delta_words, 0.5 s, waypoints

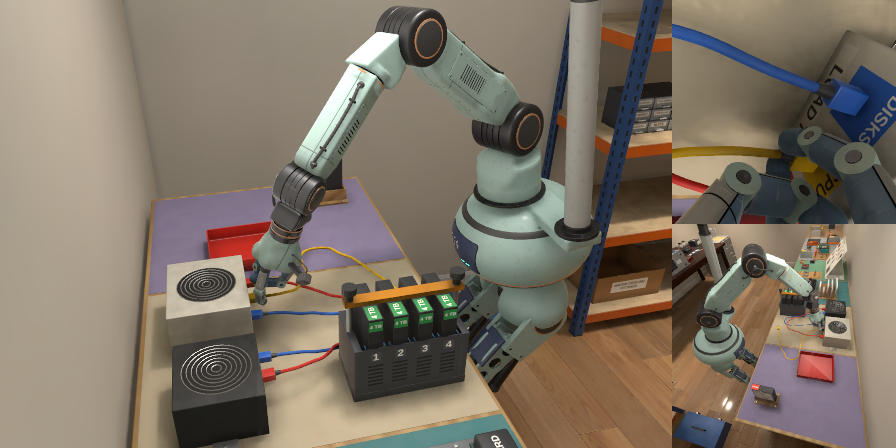R -156 702 953, -33 94 2, -94 -33 -12, 17, tips 0 29 102, 9 -1 146, -12 2 146. Base. Camera 757, -1 49 87, 100 2 0

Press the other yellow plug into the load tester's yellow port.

R right 5 down 1 away 1 tipaway 0 open 12t500500500i499521503m510516498 B500500500
